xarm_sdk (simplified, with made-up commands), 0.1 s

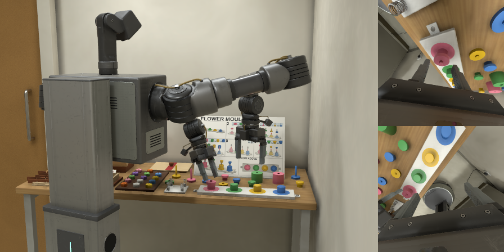R 421 -380 171, 0 0 -100, -41 -91 0, 110. L 455 -201 68, -14 -42 -90, 95 -31 0, 54. Base. Camera -1122 -853 574, 89 42 -17, 43 -90 -1
right.set_servo_cartesian([420.8, -380.1, 170.9, -179.8, 0.0, -24.2])
right.set_gripper_position(850)
left.set_servo_cartesian([455.0, -201.4, 68.2, -179.8, 25.9, 72.3])
left.set_gripper_position(420)
base.move(0.0, 0.0, 0.0)

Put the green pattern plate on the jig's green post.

right.set_servo_cartesian([421.4, -377.6, 171.7, -179.7, 0.0, -24.7])
right.set_gripper_position(541)
left.set_servo_cartesian([452.5, -177.1, 110.0, -179.7, 25.9, 72.3])
base.move(0.1, 0.0, 0.0)
